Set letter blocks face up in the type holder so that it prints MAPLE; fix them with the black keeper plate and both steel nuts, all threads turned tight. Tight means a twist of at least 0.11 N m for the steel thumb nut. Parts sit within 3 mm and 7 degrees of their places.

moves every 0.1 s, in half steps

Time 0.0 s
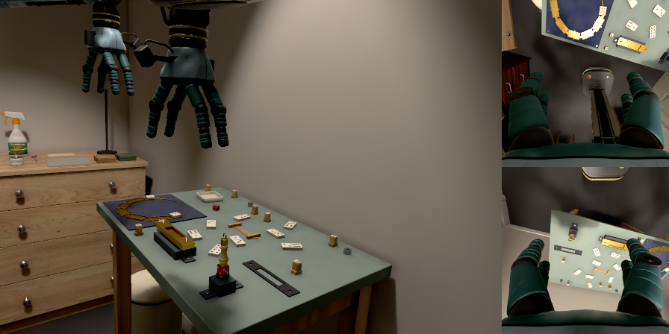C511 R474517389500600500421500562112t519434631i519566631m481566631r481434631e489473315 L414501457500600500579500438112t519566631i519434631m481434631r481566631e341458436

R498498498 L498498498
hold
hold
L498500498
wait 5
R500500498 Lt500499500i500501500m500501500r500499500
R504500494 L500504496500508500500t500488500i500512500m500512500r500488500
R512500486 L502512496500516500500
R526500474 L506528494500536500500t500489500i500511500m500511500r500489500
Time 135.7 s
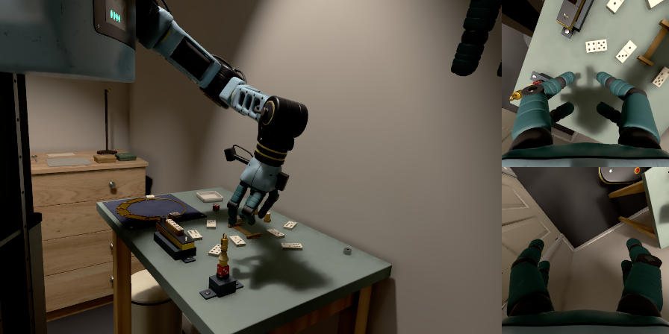C511 R544491298500600500491500600112t519434631i519566631m481566631r481434631e479452261 L501561414475596512545500589029t519523631i519478631m481477609r481523609e480494474

L560500515498542496500
L586500523498556496500
L608502529496566494500
L622506535496574494500
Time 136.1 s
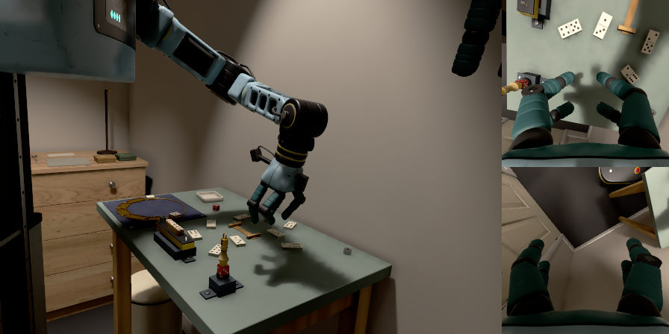C511 R544491298500600500491500600112t519434631i519566631m481566631r481434631e479452261 L515562417481597517569501573029t519523631i519478631m481477609r481523609e484492471

L630512539494576494500
L632520543494578494500
L634528543494578494500
L632536545494578494500
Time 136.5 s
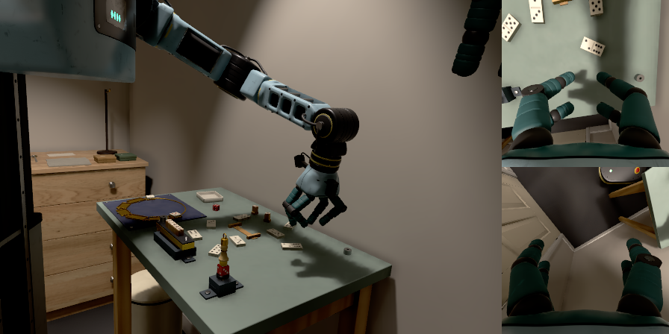C511 R544491298500600500491500600112t519434631i519566631m481566631r481434631e479452261 L536565423490597520592502539029t519523631i519478631m481477609r481523609e489489465

L630540547494578494500
L618542545494574494500
L602540541494568494500
L578536533496556494500
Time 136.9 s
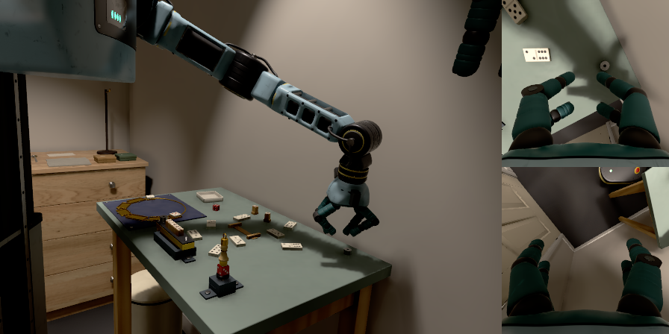C511 R544491298500600500491500600112t519434631i519566631m481566631r481434631e479452261 L554572429498598518600502502029t519523631i519478631m481477609r481523609e493488456

L556530525496544494500
L534524516
L516516508
L506510504500506498500
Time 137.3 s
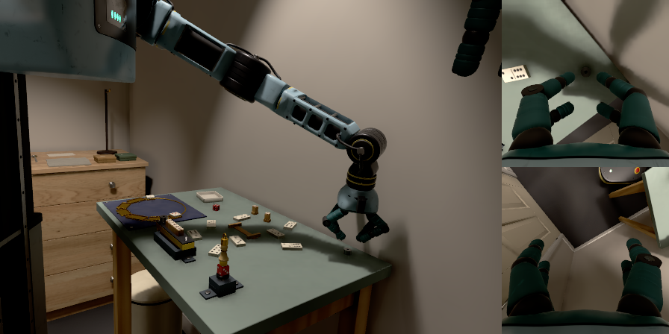C511 R544491298500600500491500600112t519434631i519566631m481566631r481434631e479452261 L560575432502598517599501487029t519523631i519478631m481477609r481523609e494489449

hold
L498502502
hold
L496500502
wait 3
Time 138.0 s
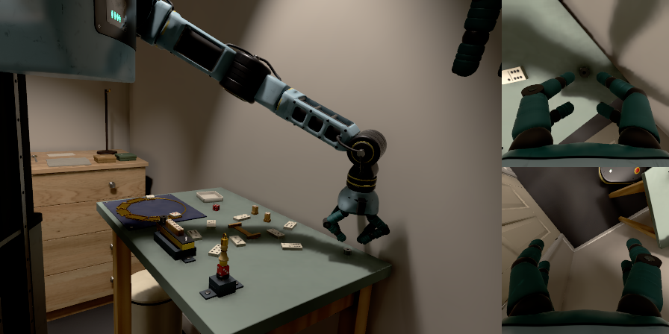C511 R544491298500600500491500600112t519434631i519566631m481566631r481434631e479452261 L561576432502598517599500486029t519523631i519478631m481477609r481523609e494490448

hold
L494498502
hold
hold
hold
